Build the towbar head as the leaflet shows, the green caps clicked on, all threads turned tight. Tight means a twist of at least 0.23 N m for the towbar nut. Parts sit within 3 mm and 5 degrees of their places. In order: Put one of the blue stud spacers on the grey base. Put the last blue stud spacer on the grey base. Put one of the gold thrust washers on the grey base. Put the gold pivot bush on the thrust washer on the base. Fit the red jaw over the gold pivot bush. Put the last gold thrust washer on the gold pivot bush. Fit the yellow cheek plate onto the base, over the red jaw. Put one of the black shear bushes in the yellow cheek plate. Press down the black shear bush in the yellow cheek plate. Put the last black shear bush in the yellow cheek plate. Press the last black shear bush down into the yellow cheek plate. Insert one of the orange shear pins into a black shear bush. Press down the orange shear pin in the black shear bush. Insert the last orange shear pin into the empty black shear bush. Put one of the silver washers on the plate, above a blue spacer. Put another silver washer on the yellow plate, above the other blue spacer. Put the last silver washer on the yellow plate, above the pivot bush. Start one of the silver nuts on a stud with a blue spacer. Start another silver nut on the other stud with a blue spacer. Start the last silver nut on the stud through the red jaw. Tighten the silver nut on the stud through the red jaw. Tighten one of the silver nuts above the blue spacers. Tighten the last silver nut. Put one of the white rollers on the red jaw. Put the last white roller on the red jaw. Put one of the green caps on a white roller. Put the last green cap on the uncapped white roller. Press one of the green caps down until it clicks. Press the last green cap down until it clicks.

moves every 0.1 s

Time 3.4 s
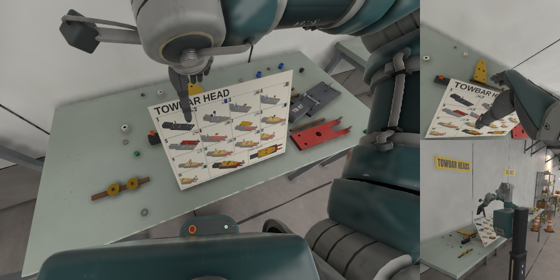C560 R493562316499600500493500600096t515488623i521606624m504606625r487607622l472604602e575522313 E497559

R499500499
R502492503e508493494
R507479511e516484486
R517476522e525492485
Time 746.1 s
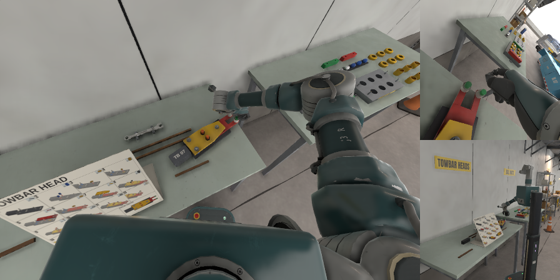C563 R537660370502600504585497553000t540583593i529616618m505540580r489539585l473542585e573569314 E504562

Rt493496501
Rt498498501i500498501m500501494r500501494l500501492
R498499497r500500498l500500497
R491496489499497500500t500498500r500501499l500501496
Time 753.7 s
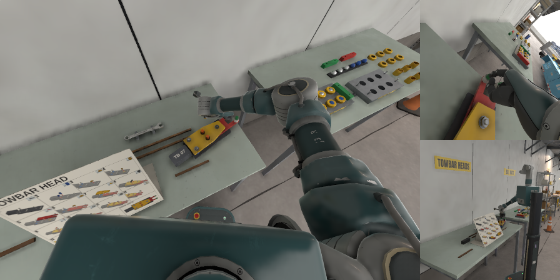C563 R522666372503600504580496560000t533578594i529609621m505540564r490538559l478538554e559576316 E504562

R501494500i498480505
R500492499i498483504
R499491498i498486502
R499490499i500503500
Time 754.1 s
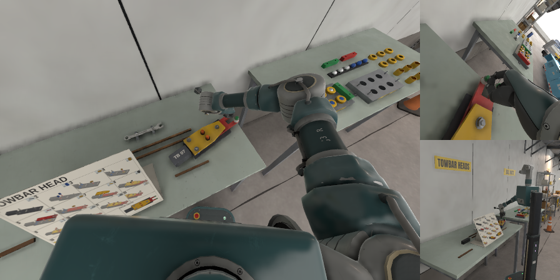C563 R522663371500600500580499560000t533578594i527590626m505540564r490538559l478538554e561573316 E504562

R499490499i501514497
R499490499i501516496
R499491499i501511497
R499493499i501507498
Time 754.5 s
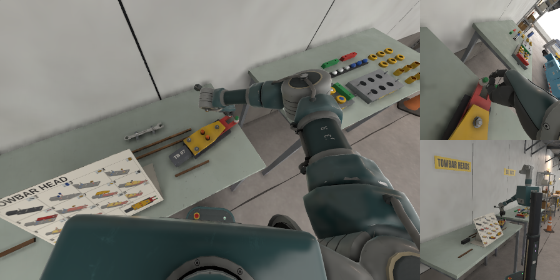C563 R522659371500600500580500560000t533578594i528607622m505540564r490538559l478538554e562571316 E504562

hold
R499498499
hold
hold
hold
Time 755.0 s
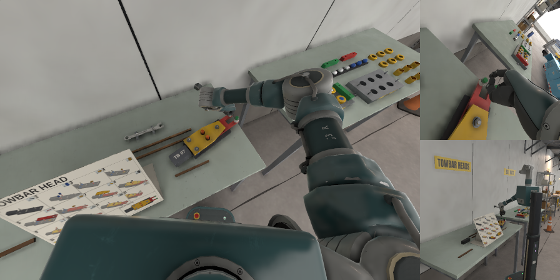C563 R522659371500600500580500560000t533578594i529610621m505540564r490538559l478538554e563570316 E504562

R507501489
R515503480
R522504473
R524504471
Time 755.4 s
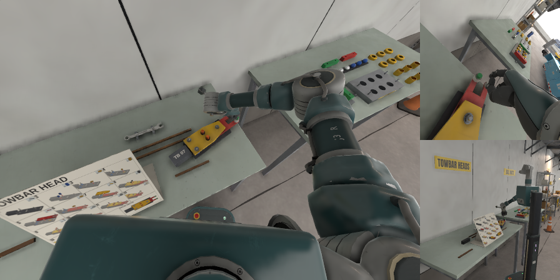C563 R528660365500600500580500560000t533578594i529610621m505540564r490538559l478538554e570569314 E504562

R520503474
R514502480
R507501489
hold
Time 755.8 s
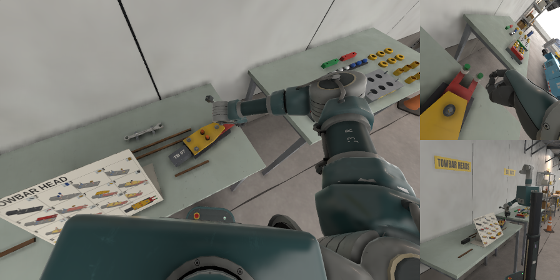C563 R534661357500600500580500560000t533578594i529610621m505540564r490538559l478538554e577568312 E504562

hold
R499500499
hold
hold
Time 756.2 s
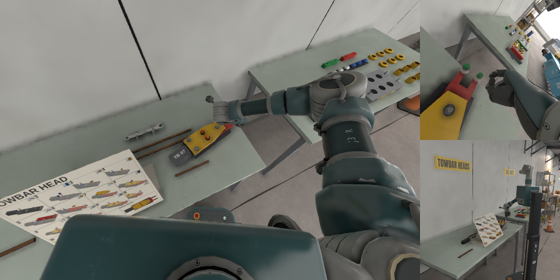C563 R534661356500600500580500560000t533578594i529610621m505540564r490538559l478538554e578568312 E504562

R500507498
R499515498
R498520498
R498520499
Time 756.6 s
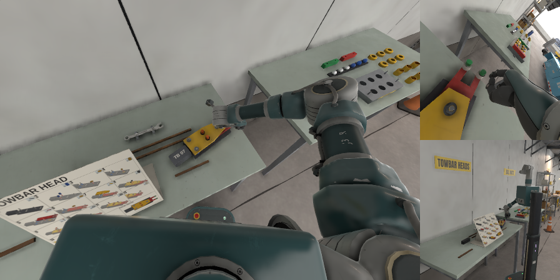C563 R534668356500600500580500560000t533578594i529610621m505540564r490538559l478538554e576572312 E504562

R498516500
R498511500
R497505501
R497502502
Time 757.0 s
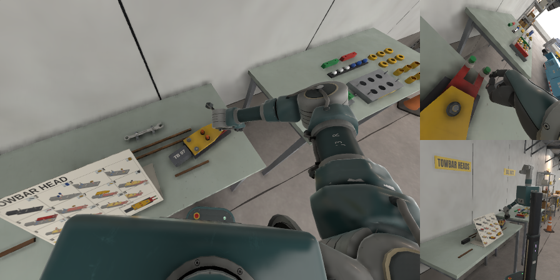C563 R534672357500600500580500560000t533578594i529610621m505540564r490538559l478538554e574575312 E504562

R496500502
R497499501
R498499501
hold
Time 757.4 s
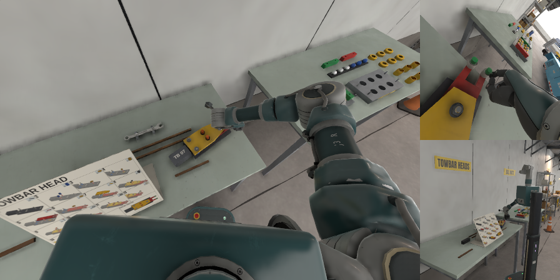C563 R533672358500600500580500560000t533578594i529610621m505540564r490538559l478538554e573575312 E504562

R498500500
hold
hold
R499499499
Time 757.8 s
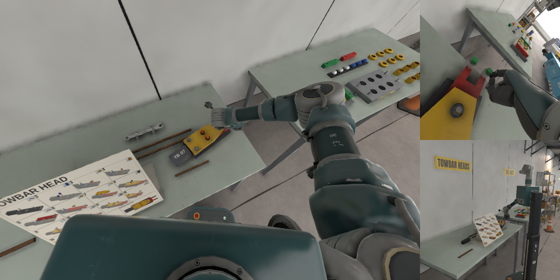C563 R533672358500600500580500560000t533578594i528610621m505540564r490538559l478538554e573575312 E504562

hold
R499499500i500499500
hold
R498499500
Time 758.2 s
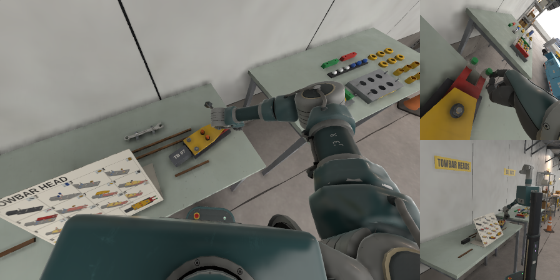C563 R533672358500600500580500560000t533578594i528609621m505540564r490538559l478538554e573575312 E504562

R498500500i501500500
R498500500
Ri502501500
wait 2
R498499500
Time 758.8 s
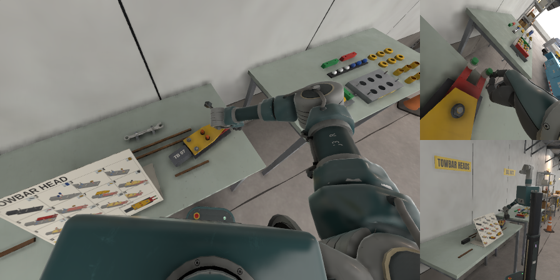C563 R533672359500600500580500560000t533578594i528610622m505540564r490538559l478538554e572576312 E504562

R498499501i503500499
hold
R497500501i503501499
Ri503501500
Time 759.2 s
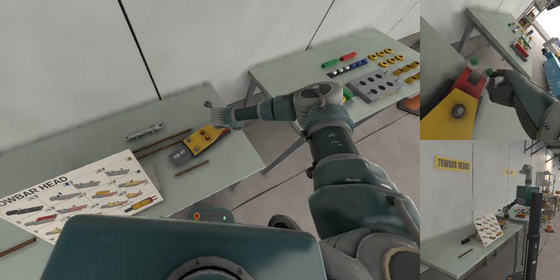C563 R532672359500600500580500559000t533578594i527609621m505540564r490538559l478538554e572576313 E504562

R498499501i504500500
R498499501i504500500
Ri504501500
hold
Ri504501500
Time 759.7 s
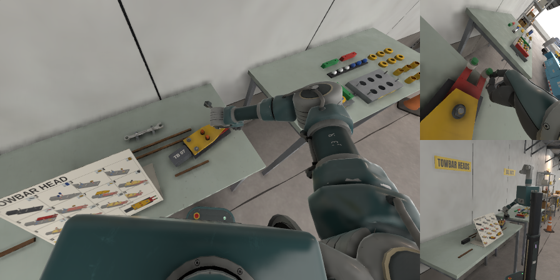C563 R532672359500600500581500559000t533578594i528610621m505540564r490538559l478538554e572576313 E504562

hold
Ri504501499
Ri503501499
hold
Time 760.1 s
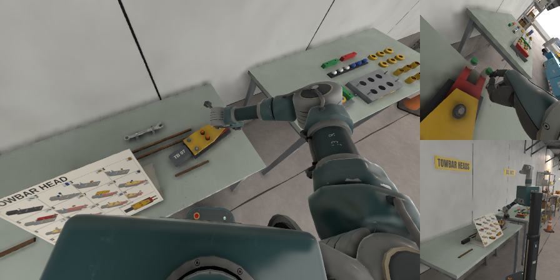C563 R532672359500600500580500559000t533578594i530611621m505540564r490538559l478538554e572576313 E504562

Ri502500500
Ri502499500
R500499498i501499500
R502499496i501499500
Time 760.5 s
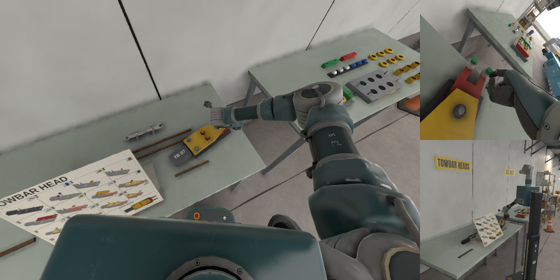C563 R532672359500600500580500560000t533578594i530610621m505540564r490538559l478538554e572576312 E504562

R504497494
R504491493i499500500
R503485495i498500500
R500480497
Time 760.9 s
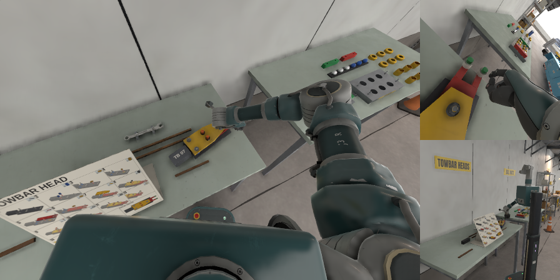C563 R534669357500600500580500560000t533578594i530610621m505540564r490538559l478538554e575573312 E504562

R494479505
R485481516
R474486527
R466493535
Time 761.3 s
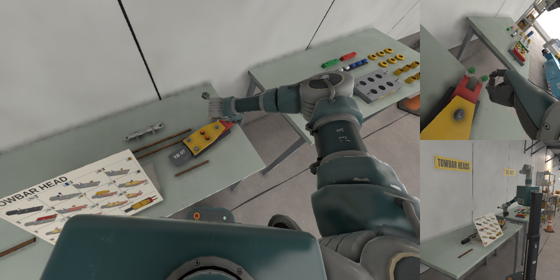C563 R528661363500600500580500560000t533578594i529610621m505540564r490538559l478538554e570570314 E504562

R465500535
R470503527
R479504517
R490502507
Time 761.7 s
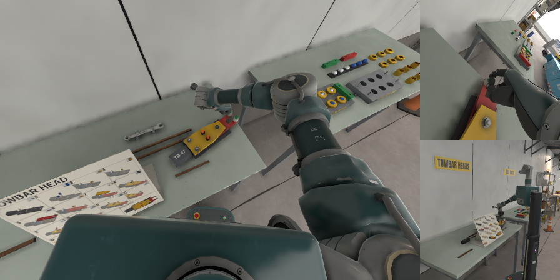C563 R517662375500600499580500560000t533578594i529610621m505540564r490538559l478538554e556573316 E504562

R497500501
hold
hold
hold
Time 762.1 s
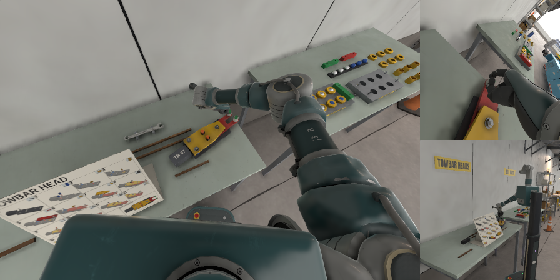C563 R516662376500600500580500560000t533578594i529610621m505540564r490538559l478538554e555574316 E504562

R498506501
R497513502
R498518501
R500519499
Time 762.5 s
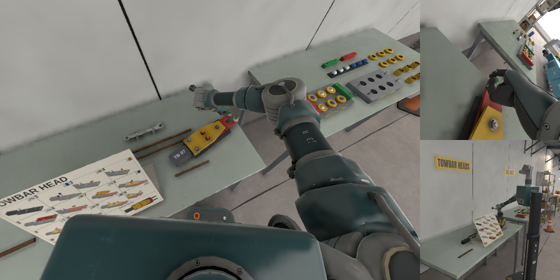C563 R515666377500600500580500560000t533578594i529610621m505540564r490538559l478538554e552577316 E504562

R501516497
R502512496
R503505497
R503501496
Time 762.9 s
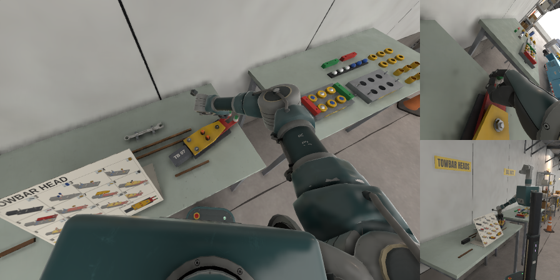C563 R517672376500600500580500560000t533578594i529610621m505540564r490538559l478538554e551580315 E504562

R503499496
R503500497
R502499497
R501499497
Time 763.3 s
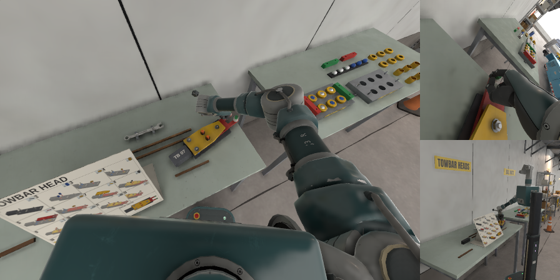C563 R518672375500600500580500560000t533578594i529610621m505540564r490538559l478538554e553580315 E504562

hold
Ri499500500
hold
Ri498501500
hold
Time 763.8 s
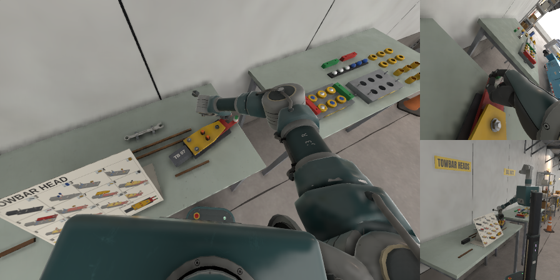C563 R518672375500600500580500560000t533578594i530609621m505540564r490538559l478538554e554579315 E504562

hold
Ri498501500
hold
R500500498
hold
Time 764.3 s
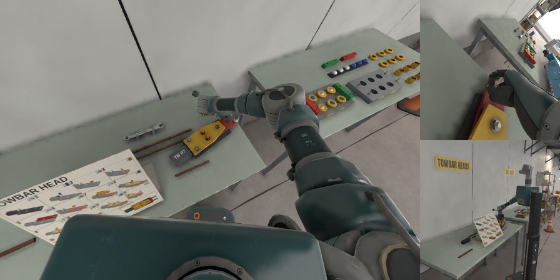C563 R518672375500600500580500560000t533578594i529610622m505540564r490538559l478538554e554579315 E504562

hold
hold
hold
R500499498
hold
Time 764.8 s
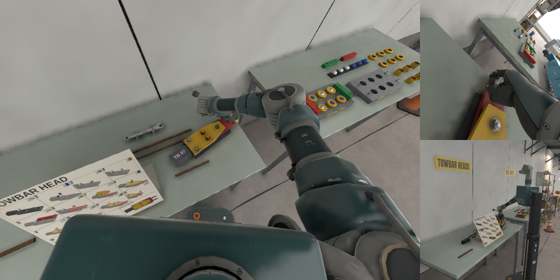C563 R519672374500600500580500560000t533578594i529610621m505540564r490538559l478538554e554579315 E504562

hold
hold
Ri499500500
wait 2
R497500501
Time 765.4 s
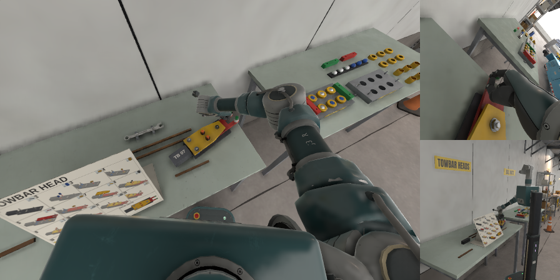C563 R519672374500600500580500560000t533578594i528610621m505540564r490538559l478538554e554579315 E504562

R495499503
R493494503
R493489502i501500500
R495482501
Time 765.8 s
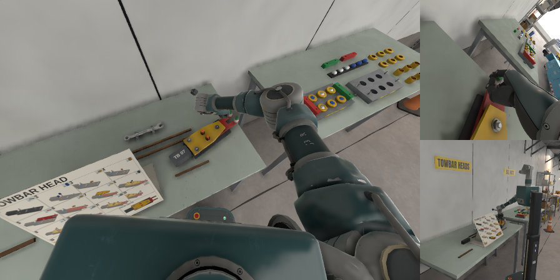C563 R517670376500600500580500560000t533578594i528610621m505540564r490538559l478538554e552579315 E504562

R498475500
R500467498
R501460495
R506456488
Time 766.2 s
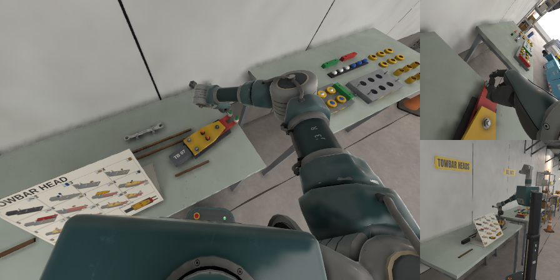C563 R517657375500600500580500560000t533578594i529610621m505540564r490538559l478538554e557570317 E504562

R510454480
R513456475
R514460473
R512468476
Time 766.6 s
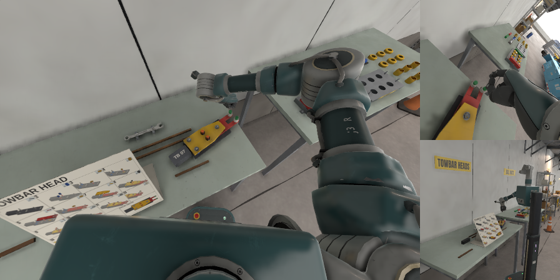C563 R522639366500600501580500560000t533578594i529610621m505540564r490538559l478538554e570557316 E504562

R509477481
R504488489
hold
R499499499
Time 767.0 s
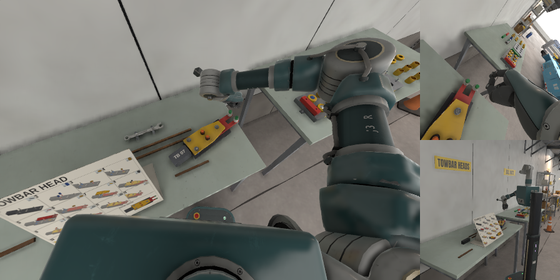C563 R524633361500600500580500560000t533578594i529610621m505540564r490538559l478538554e574553315 E504562

hold
hold
hold
Rt500499502
Rt499485515i498499501m500499512r500498505l501499501
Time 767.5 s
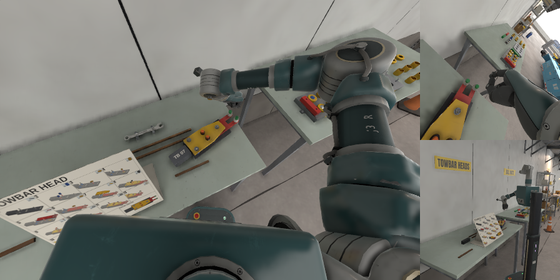C563 R525633361500600500580500560000t533577595i529610621m505540565r490538559l478538554e575553315 E504562

Rt494456530i495497502m500510539r500496524l502495514
Rt489428529i493496503m499541557r498525556l500505540
Rt486429515m499564547r497564557l496539552
Rt487448500m499557522r498565536l491570533
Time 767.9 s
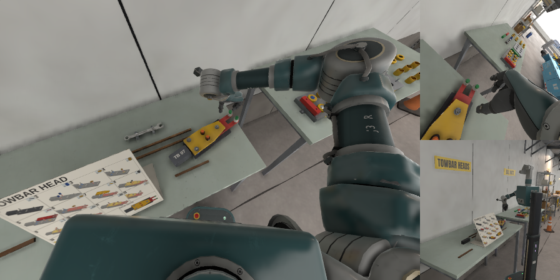C563 R525633361500600500580500560076t521504627i522605624m504586626r488574622l478555605e575553315 E504562

Rr499543508l496557510
Rm500511499r500518498
Rr500510498l500510496
hold
